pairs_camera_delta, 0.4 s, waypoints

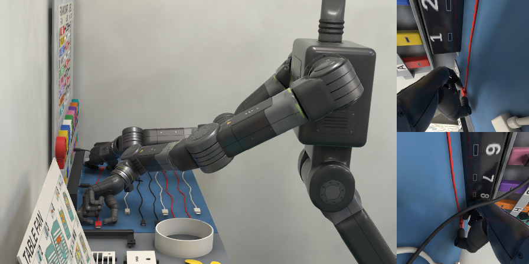R -328 124 1980, -10 45 89, -100 -3 -9, 12, tips 17 27 106, 17 65 108, 6 43 74, -10 40 66, -21 39 59. L -261 243 1499, 8 81 -59, 99 2 17, 13, tips 17 -26 106, 18 -65 107, 6 -43 73, -10 -40 65, -21 -39 59. Base. Camera 601, 6 -97 -23

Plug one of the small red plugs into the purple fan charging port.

R: position x=+0 y=+7 z=+2 rotation rx=+0.0 ry=-0.1 rz=+0.0 grip=-8 thumb thumb_x=+0 thumb_y=+6 thumb_z=-2 index index_x=+1 index_y=-5 index_z=-2 middle middle_x=+0 middle_y=+0 middle_z=-5 ring ring_x=+0 ring_y=+1 ring_z=-5 little little_x=+1 little_y=+1 little_z=-4 | L: position x=+0 y=+8 z=+2 rotation rx=+0.2 ry=+0.1 rz=+0.1 grip=+2 thumb thumb_x=+0 thumb_y=+0 thumb_z=+1 index index_x=-1 index_y=-2 index_z=+1 middle middle_x=+0 middle_y=+0 middle_z=+1 ring ring_x=+0 ring_y=+0 ring_z=+1 little little_x=+0 little_y=+0 little_z=+0 | base forward=+0 left=+0 turn_left=+0.0
